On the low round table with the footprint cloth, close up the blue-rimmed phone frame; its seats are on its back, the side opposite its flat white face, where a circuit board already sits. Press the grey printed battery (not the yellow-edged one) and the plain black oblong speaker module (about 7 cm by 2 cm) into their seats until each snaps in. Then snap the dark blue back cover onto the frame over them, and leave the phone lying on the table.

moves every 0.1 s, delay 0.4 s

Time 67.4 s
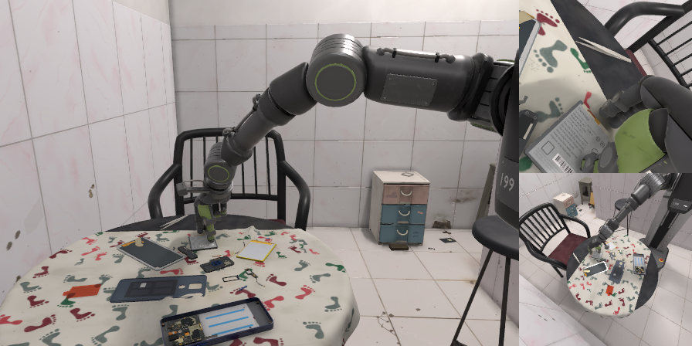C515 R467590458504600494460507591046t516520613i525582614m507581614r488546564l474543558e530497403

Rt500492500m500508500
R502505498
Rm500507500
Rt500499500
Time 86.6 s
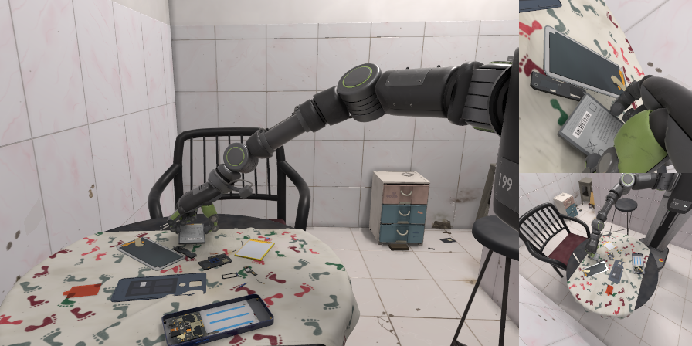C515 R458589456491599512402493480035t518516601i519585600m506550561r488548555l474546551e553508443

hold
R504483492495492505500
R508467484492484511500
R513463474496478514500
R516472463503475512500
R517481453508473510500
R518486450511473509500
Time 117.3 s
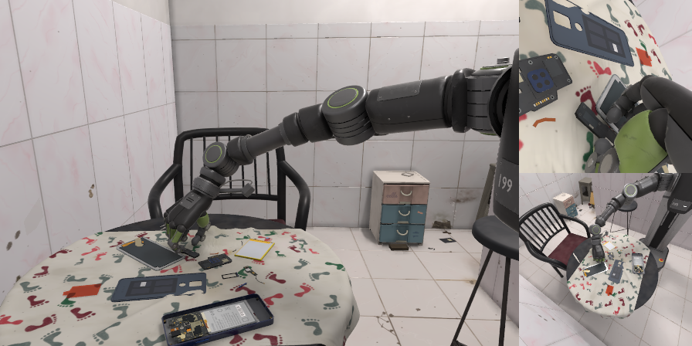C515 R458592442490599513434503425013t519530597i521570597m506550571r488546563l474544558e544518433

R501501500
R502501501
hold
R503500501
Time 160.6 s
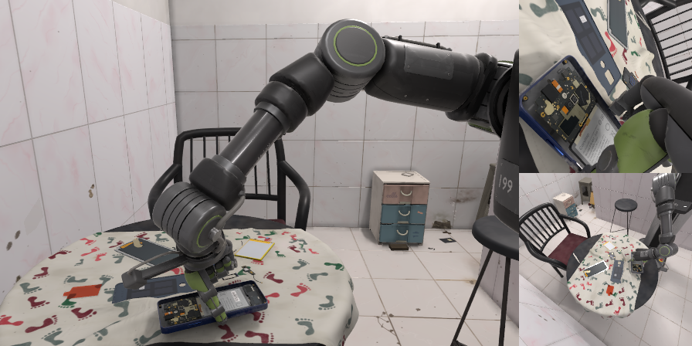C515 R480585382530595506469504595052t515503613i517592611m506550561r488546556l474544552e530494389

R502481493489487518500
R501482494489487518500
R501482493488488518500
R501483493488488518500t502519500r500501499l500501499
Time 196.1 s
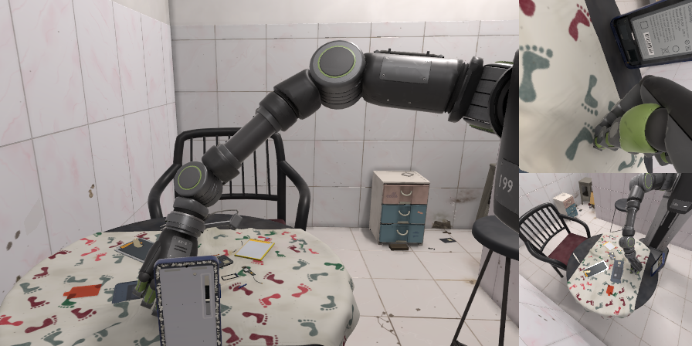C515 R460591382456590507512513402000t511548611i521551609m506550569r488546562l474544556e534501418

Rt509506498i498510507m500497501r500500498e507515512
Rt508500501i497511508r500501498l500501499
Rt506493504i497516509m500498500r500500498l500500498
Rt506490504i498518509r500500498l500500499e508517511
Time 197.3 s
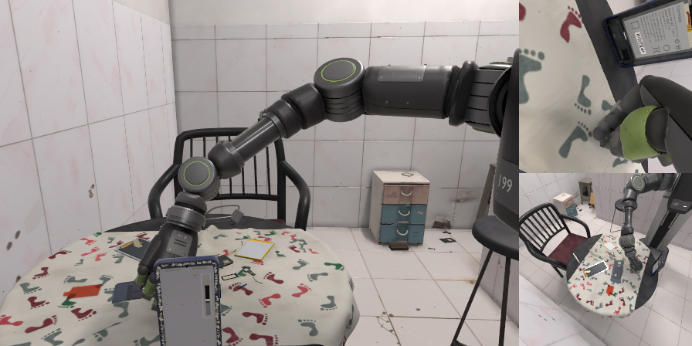C515 R460585382457590507507511401010t511533614i521567613m506552568r488547558l475544554e539505428

R503471497495520497500t502499500e507480506
R504473496496520497500e507477504
R504472495496520497500
R505473494497520497500t501501500i499500500
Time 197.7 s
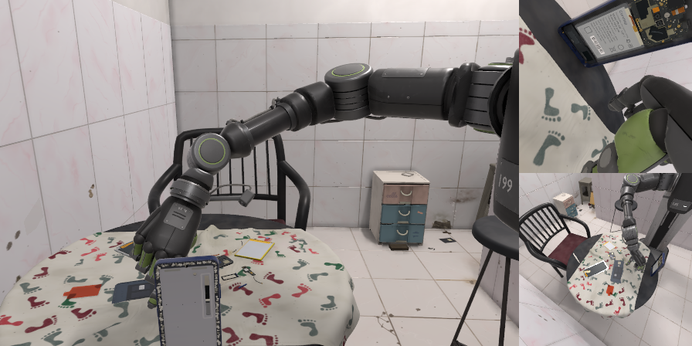C515 R461574382464592512483505402061t514497613i519599609m507550570r488547563l475544557e544505435

R506473492498520498500
R507474490499520499500
R507475488499520499500
R507476487500521500500
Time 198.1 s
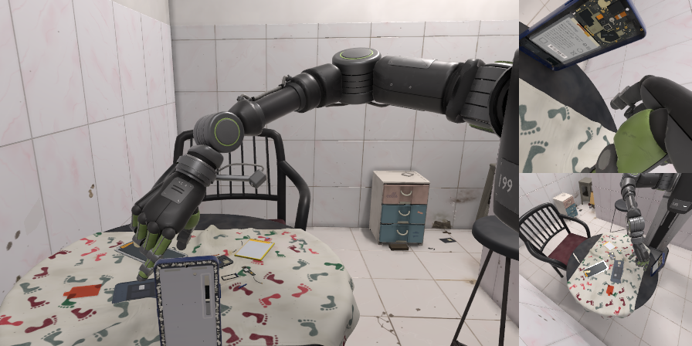C515 R462564380471594515457501410062t516497613i518601609m507550570r488546564l475544558e547495436

R508477485500521500500
R509477485501521501500e501477484
R509477485501521501500
R508476484501521501500
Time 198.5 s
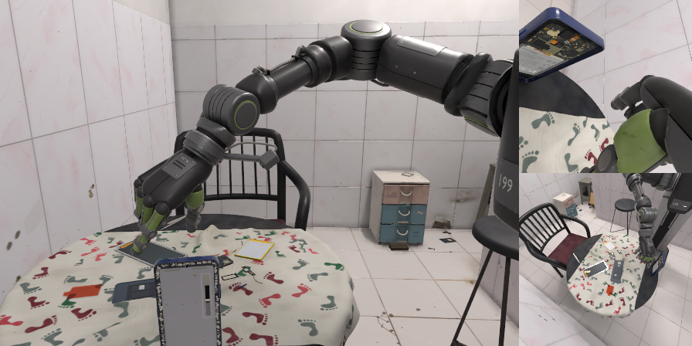C515 R465554377477595521435501424061t516498613i517601609m507550570r488546564l475544558e548483432

R509477483501520501500
R509479480503519502500
R510482477505518502500
R511488469508517502500
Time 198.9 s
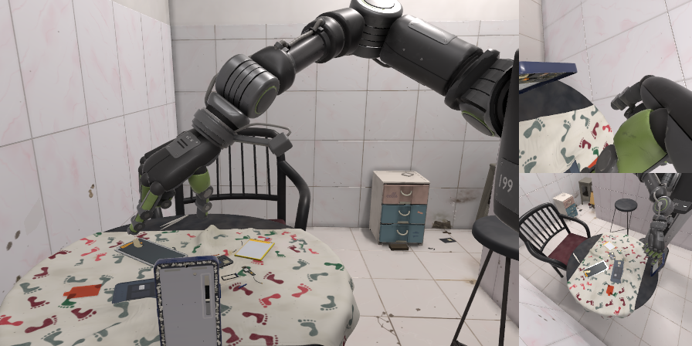C515 R468545372482594528416500445061t516498613i517601609m507550570r488546564l475544558e549475425

R513492462512515503500e487490447
R514497456515513503500e485499442
R514499457515512503500e489502438
R511500470510508502500e496501453
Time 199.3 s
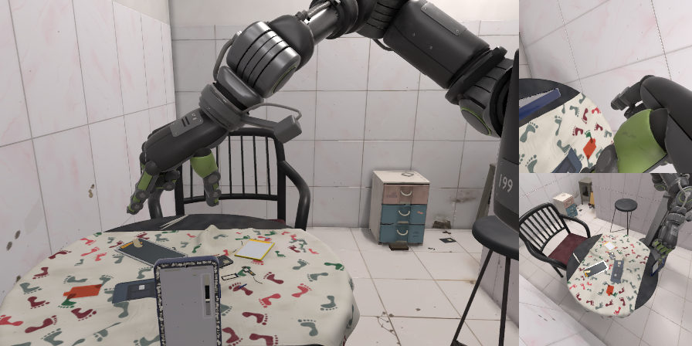C515 R472537365488593536405500468061t516498613i517601609m507550570r488546564l475544558e547467412

R506499486505504501500
R502499498
hold
hold
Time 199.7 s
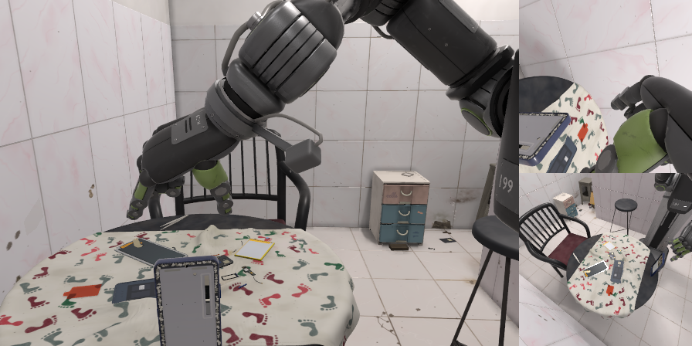C515 R477536349492584554401500486061t516498613i517601609m507550570r488546564l475544558e544467390

hold
hold
Re493508508
Re486517516
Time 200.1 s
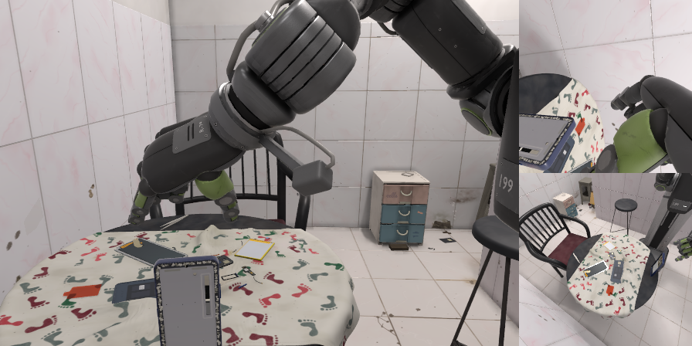C515 R478536348493583556401500488061t516498613i517601609m507550570r488546564l475544558e544467389

Re482524520
Re483526518
Re484528516
Re485529514
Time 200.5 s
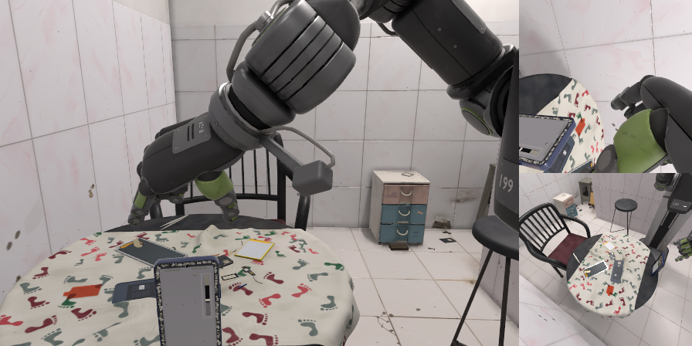C515 R478536347493583556401500487061t516498613i517601609m507550570r488546564l475544558e541470392

R501507493505500501500
R502518483512500501500
R502527475518500501500
R503531474520501501500
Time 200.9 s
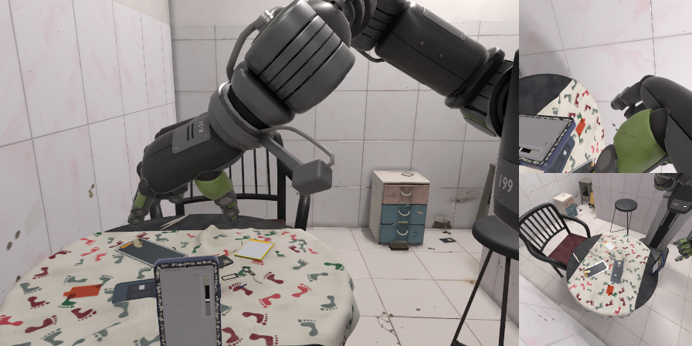C515 R478536348493583555401500487061t516498613i517601609m507550570r488546564l475544558e535480398

R502534482519501502500e500526452
R501539492518501502500e500533463
R500543501517500502500e500536472
R500546507516500502500e501538476
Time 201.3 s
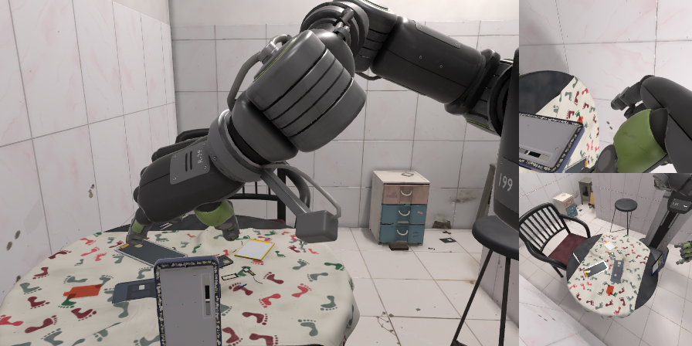C515 R478543342493573568401501488061t516498613i517601609m507550570r488546564l475544558e533487382

R500542510514500502500
R499535512511500501500
R499525513506500500500
R499519515502500500500
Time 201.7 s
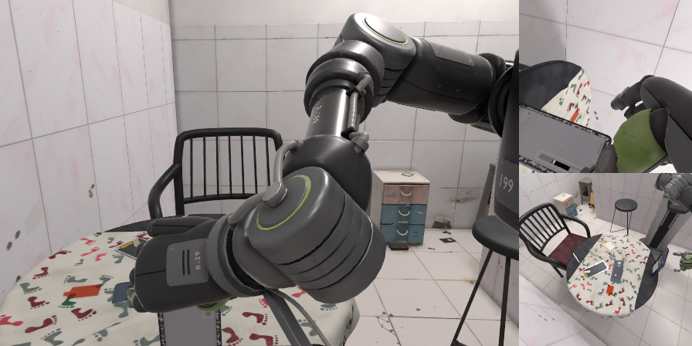C515 R478558339492554584401501490061t516498613i517601609m507550570r488546564l475544558e533500370

R499511512
R500505507
Re497509508
Re498508506
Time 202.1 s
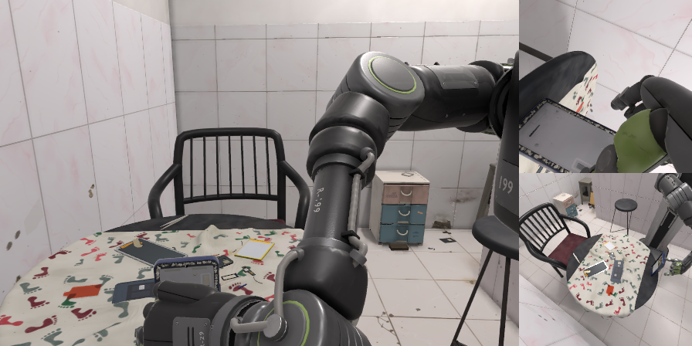C515 R478571344492542590400502490061t516498613i517601609m507550570r488546564l475544558e534508367

Re497509505
Re499507504
Re499507504
Re499507504
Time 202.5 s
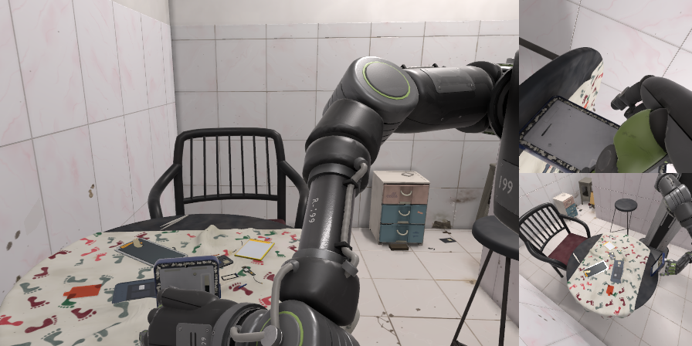C515 R478573347492542590400501490061t516498613i517601609m507550570r488546564l475544558e533508369

R500500501
R500501505
R500502508500499501500
R500501510
R500501509
R500500508
R500500507
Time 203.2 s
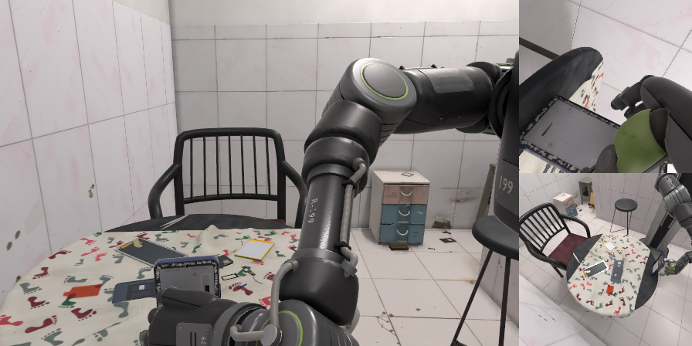C515 R477573348492542590401502490061t516498613i517601609m507550570r488546564l475544558e532508370

R500499505
R500499502
hold
hold
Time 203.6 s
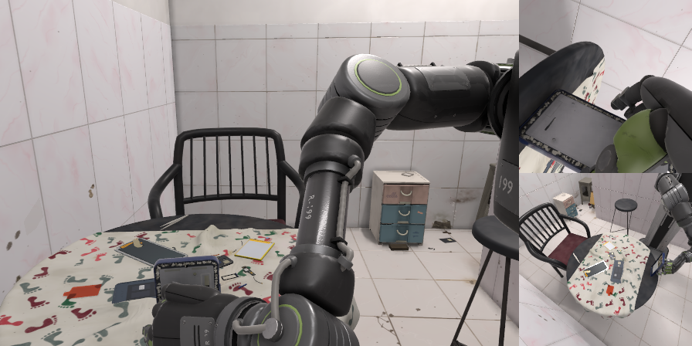C515 R477574351491542590401501489061t516498613i517601609m507550570r488546564l475544558e531507372

hold
hold
R500500500500501500500t500504500i500497501
Rt500507500i500495501
hold
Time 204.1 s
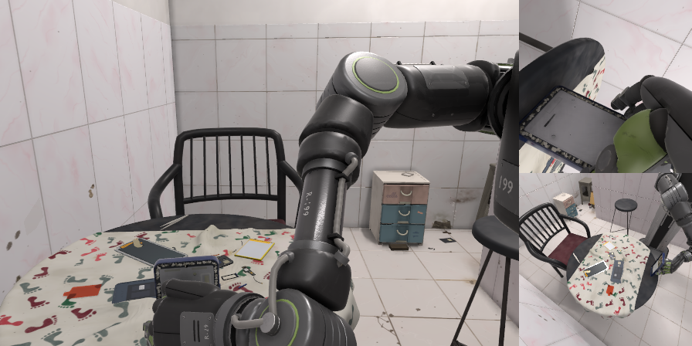C515 R477574352491542590401501489061t516498613i517601609m507550570r488546564l475544558e531506373

R501499500t500506500
Rt500502500i500503499
Rt500509501i500496502r500500499
Rt500517500i500488503m500500497r500500497l500500498
Rt501524499i501481504
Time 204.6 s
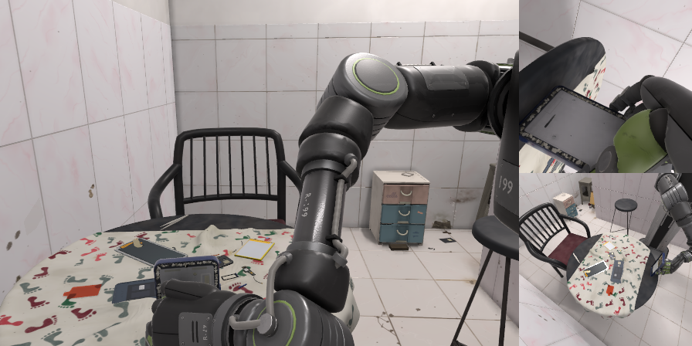C515 R477574352492542590400501490053t516504613i517596610m507550570r488546564l475544558e531507372

hold
Rt502523498i501480503m500500497r500500498l500500498
Rt502524498r500500498
Rm500500497r500500498l501500498
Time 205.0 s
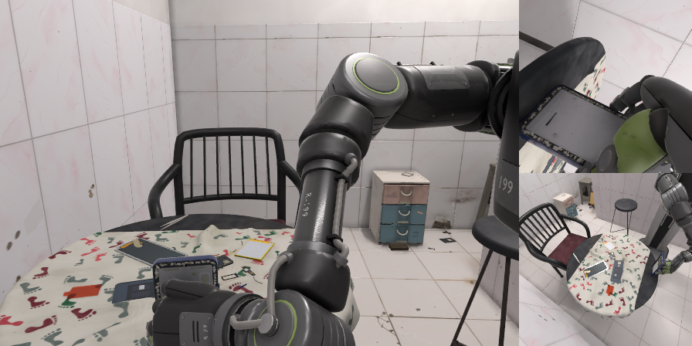C515 R477574352492542590400501490050t516508613i517597610m507550568r488546562l475544556e531507372

Rr500500498
hold
Rm500500498r500500498l500500498
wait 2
Rm500500498r500500498l500501499
hold
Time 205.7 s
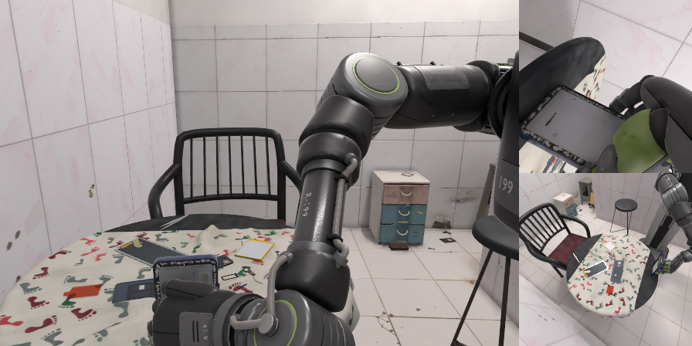C515 R477574352491542590400501490049t516508614i517596610m507550563r488546557l475544552e531507372

hold
R500490501
R499482502498502501500
R497481507494505504500
R495487513489509507500
R493493517486512510500e495498520
R492496519485513511500e495500520
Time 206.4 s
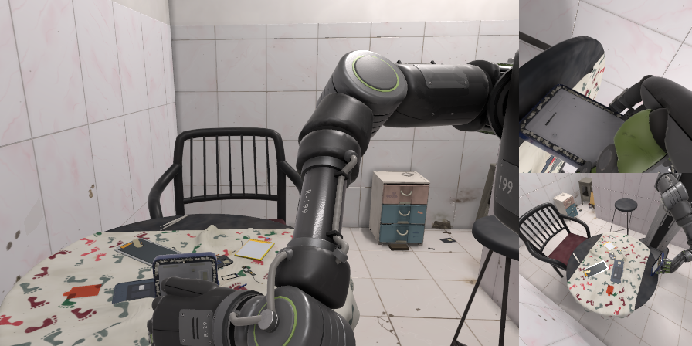C515 R477571353492543590400500491049t516508614i517596610m507550561r488546556l475545551e531504373

R492498519484513511500
R492496519484513512500
R492496519484514512500
R493497519484514511500
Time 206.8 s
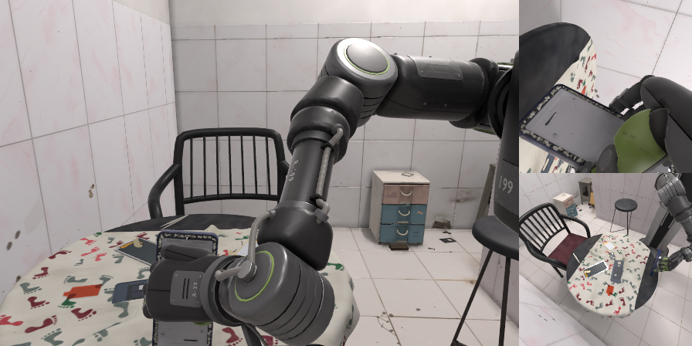C515 R474568358498557582401489506049t516508614i517596610m507550561r488546556l475545551e530502380

R492498520484513511500
R492498520484513512500
R492500521484513512500e500501524
R492501522484513511500e501503526
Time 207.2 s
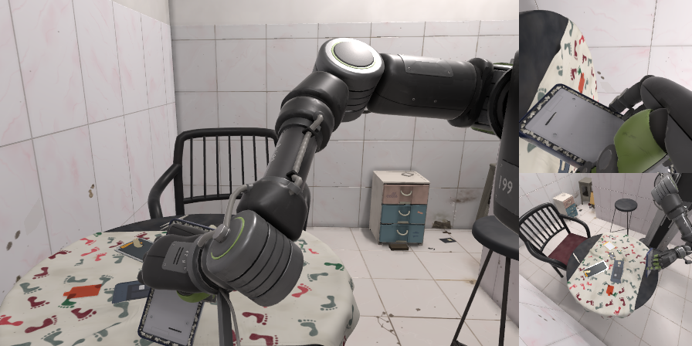C515 R471568365502574567407477528049t516508614i517596610m507550561r488546556l475545551e529500388

R491504523484513511500
R490505525484513512500
R489507525484513512500
R490508525484513511500t503524498i500481503r500501499l499501500
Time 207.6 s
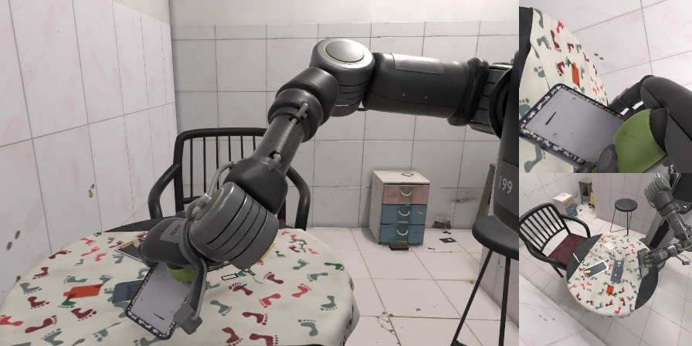C515 R467568373500587549417473549049t516508614i517596610m507550561r488546556l475545551e529500398

R489508525484514511500
R490508526484514512500
R490508526484513512500e507509524
R490509526484513512500
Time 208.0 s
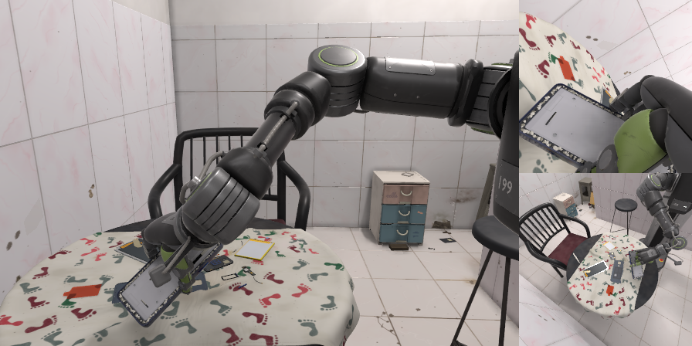C515 R463572382493595529432474568049t516508614i517596610m507550561r488547556l475545551e530502407

R490509525484513511500
R490509525484513511500
R490509525484513512500
R490509524485513512500
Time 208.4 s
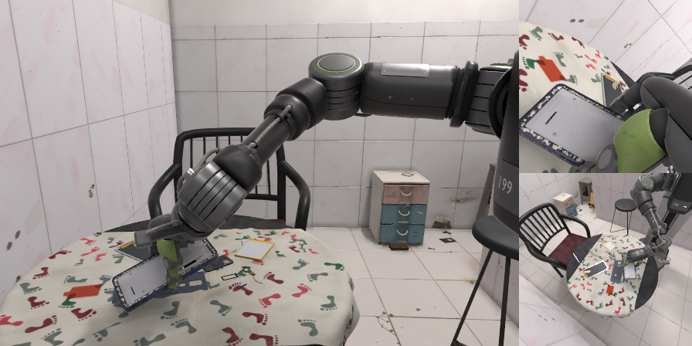C515 R458575392482598510449482584049t517507614i517596610m507550561r488547555l474545551e532505416

R493510518488510509500
R495512512492507506500
R498514506
R500514502t501524497i501482503r500501500
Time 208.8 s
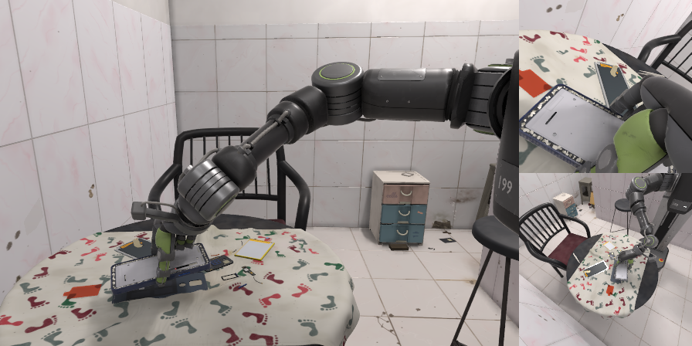C515 R453580401467594493467495594049t517507614i517596610m507550561r488547555l474546551e536508423

R501509499
hold
hold
R501498499500500500500
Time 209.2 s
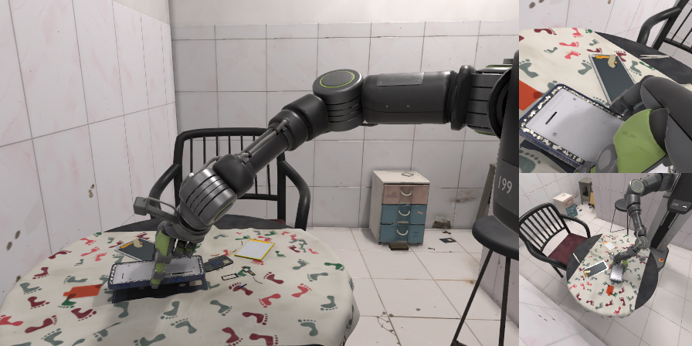C515 R451585405462592489473501596049t517508614i517596610m507550561r488548555l474546551e536511424

hold
R501501500
R502505500502500500500e500505499
R502507500502500499500e499508498
R501506499
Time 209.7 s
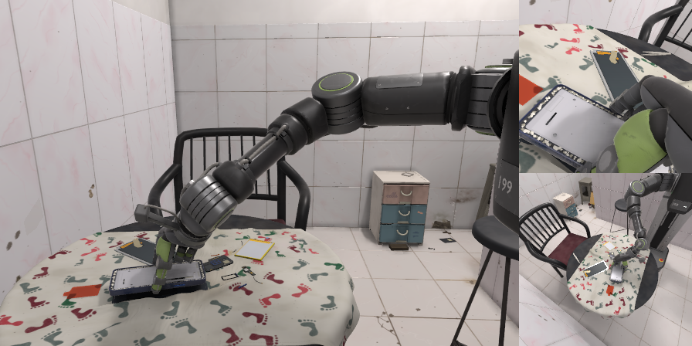C515 R451586405462592488473501596049t516508613i517596610m507550561r488548555l474546551e536511423

R501503498
R502501495501499500500t501526497i501479503
R503500494
R502499493
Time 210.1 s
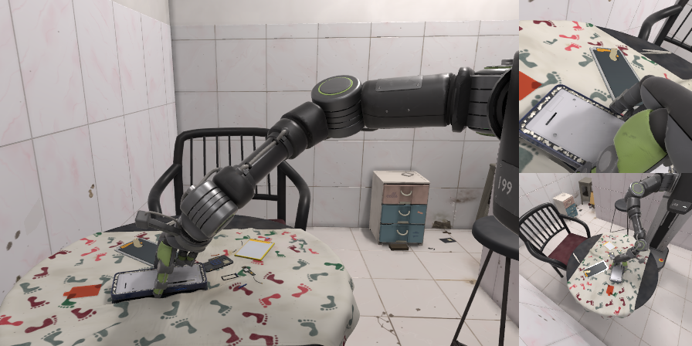C515 R452589405463592490473500596049t516508613i517596610m507550561r488548555l474546551e536513423

R502498493
R502498493
R502499495
R501499499
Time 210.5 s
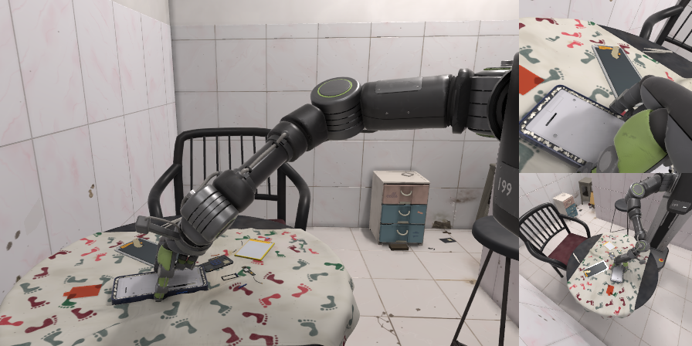C515 R452590404463592490472499596049t515508613i517596610m507550561r488548555l474546551e535514422

R500499502
R499499505
R499498505
hold
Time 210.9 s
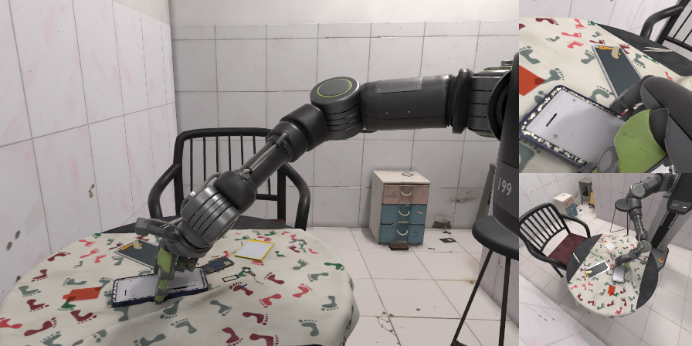C515 R453590402463592490472499596049t515508613i517596610m507550561r488548555l474546551e535514421

R501498500
hold
hold
hold
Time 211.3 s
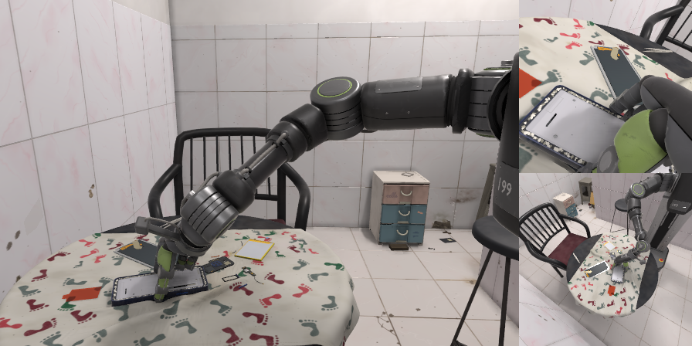C515 R452590404463592490472499596049t515508613i517596610m507550561r488548555l474546551e535513422

hold
hold
hold
R501499497
R501499496
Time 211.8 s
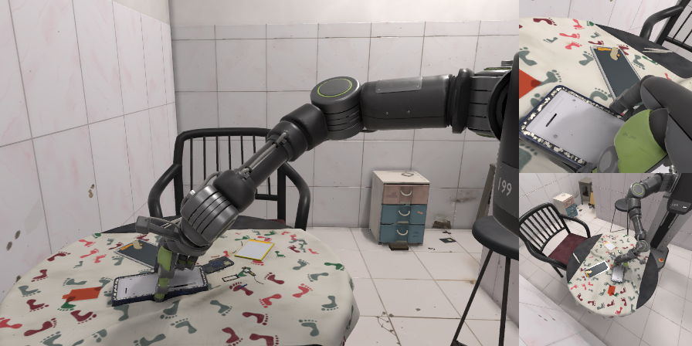C515 R452590404463592490472499596049t515508613i517596610m507550561r488548555l474546551e535513422

R502499494499500500500
R502498495
R502499496
hold
R501500498
hold
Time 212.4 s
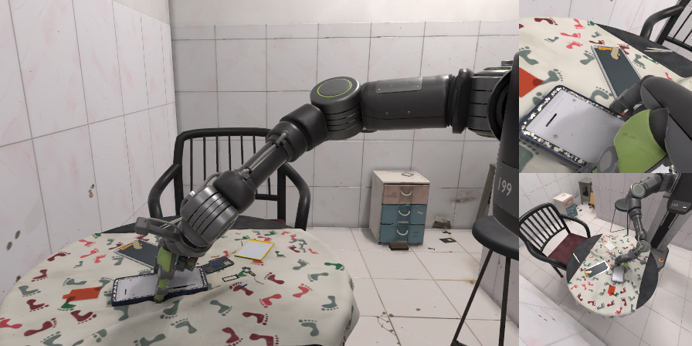C515 R453590402463592490472500596049t515508613i517596610m507550561r488548555l474546551e535513421

hold
hold
hold
hold
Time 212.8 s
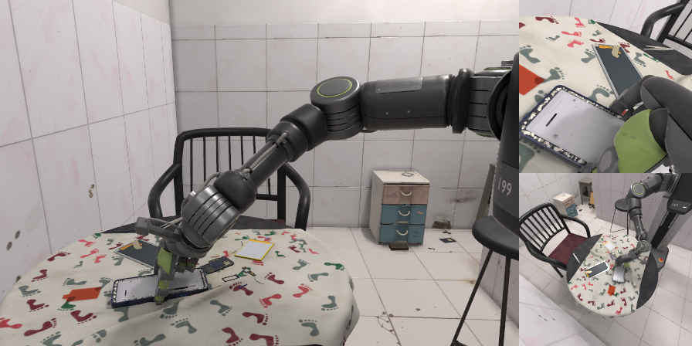C515 R453590402463592489473500596049t515508613i517596610m507550561r488548555l474546551e535513421

R501500499
R501500499501500500500
hold
R501501498
